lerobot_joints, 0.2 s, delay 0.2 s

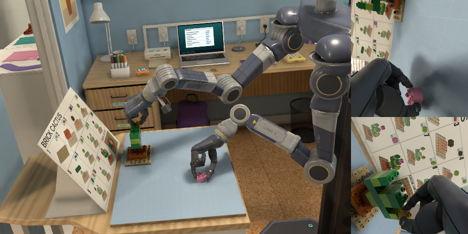R joints -17 62 -19 52 -16 -82 5, 680 -40 966, 11 -47 -88, 97 26 -2, 5, tips 15 30 124, 16 56 125, 6 45 63, -10 43 56, -22 42 51. L joints -27 4 0 111 -38 -79 -7, 462 170 861, 18 59 -79, -96 27 -1, 15, tips 15 -25 124, 15 -66 125, 7 -44 66, -10 -41 58, -21 -40 53. Torso joints 570. Base. Camera 518 1197 1606, 1 -89 -45, -100 3 -8
{"right_j1.pos": -17.2, "right_j2.pos": 61.5, "right_j3.pos": -19.2, "right_j4.pos": 52.5, "right_j5.pos": -15.6, "right_j6.pos": -81.6, "right_j7.pos": 4.5, "right_grip.pos": 5, "right_thumb_x.pos": 15.0, "right_thumb_y.pos": 30.3, "right_thumb_z.pos": 124.2, "right_index_x.pos": 16.5, "right_index_y.pos": 55.6, "right_index_z.pos": 125.3, "right_middle_x.pos": 6.3, "right_middle_y.pos": 45.1, "right_middle_z.pos": 62.8, "right_ring_x.pos": -10.0, "right_ring_y.pos": 43.2, "right_ring_z.pos": 55.6, "right_little_x.pos": -21.9, "right_little_y.pos": 42.0, "right_little_z.pos": 51.0, "left_j1.pos": -27.2, "left_j2.pos": 4.1, "left_j3.pos": 0.4, "left_j4.pos": 110.6, "left_j5.pos": -37.7, "left_j6.pos": -78.5, "left_j7.pos": -6.9, "left_grip.pos": 16, "left_thumb_x.pos": 15.2, "left_thumb_y.pos": -24.8, "left_thumb_z.pos": 124.3, "left_index_x.pos": 15.0, "left_index_y.pos": -66.4, "left_index_z.pos": 125.4, "left_middle_x.pos": 6.6, "left_middle_y.pos": -43.9, "left_middle_z.pos": 66.0, "left_ring_x.pos": -9.6, "left_ring_y.pos": -41.0, "left_ring_z.pos": 58.3, "left_little_x.pos": -21.1, "left_little_y.pos": -39.9, "left_little_z.pos": 53.2, "t1.pos": 569.9, "forward.pos": 0.0, "left.pos": 0.0, "turn_left.pos": 0.0}

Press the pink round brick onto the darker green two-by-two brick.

{"right_j1.pos": -16.9, "right_j2.pos": 61.6, "right_j3.pos": -19.1, "right_j4.pos": 52.2, "right_j5.pos": -15.5, "right_j6.pos": -81.3, "right_j7.pos": 4.3, "right_grip.pos": 0, "right_thumb_x.pos": 16.0, "right_thumb_y.pos": 42.3, "right_thumb_z.pos": 121.2, "right_index_x.pos": 18.1, "right_index_y.pos": 45.5, "right_index_z.pos": 121.5, "right_middle_x.pos": 6.3, "right_middle_y.pos": 45.0, "right_middle_z.pos": 62.6, "right_ring_x.pos": -10.2, "right_ring_y.pos": 43.4, "right_ring_z.pos": 55.3, "right_little_x.pos": -21.3, "right_little_y.pos": 41.4, "right_little_z.pos": 51.0, "left_j1.pos": -27.2, "left_j2.pos": 4.1, "left_j3.pos": 0.4, "left_j4.pos": 110.6, "left_j5.pos": -37.7, "left_j6.pos": -78.6, "left_j7.pos": -6.9, "left_grip.pos": 0, "left_thumb_x.pos": 16.3, "left_thumb_y.pos": -36.4, "left_thumb_z.pos": 122.0, "left_index_x.pos": 16.7, "left_index_y.pos": -54.4, "left_index_z.pos": 122.4, "left_middle_x.pos": 6.6, "left_middle_y.pos": -44.9, "left_middle_z.pos": 63.4, "left_ring_x.pos": -10.6, "left_ring_y.pos": -42.2, "left_ring_z.pos": 55.7, "left_little_x.pos": -21.2, "left_little_y.pos": -40.9, "left_little_z.pos": 51.9, "t1.pos": 569.9, "forward.pos": 0.1, "left.pos": 0.0, "turn_left.pos": 0.0}
